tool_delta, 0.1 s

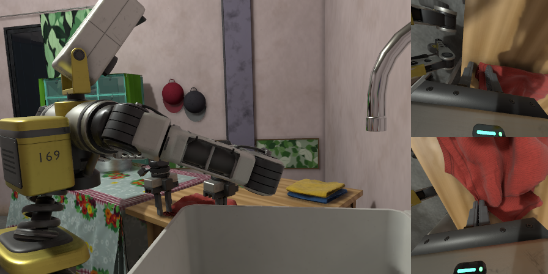R 31 373 1000, -4 100 4, 71 0 71, 2. L -159 384 1109, 5 100 -4, 71 -1 71, 28. Base. Camera 400, -1 12 99, 100 5 0

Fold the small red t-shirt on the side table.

R500500500500500500501 L501502502501500500496 B500500500
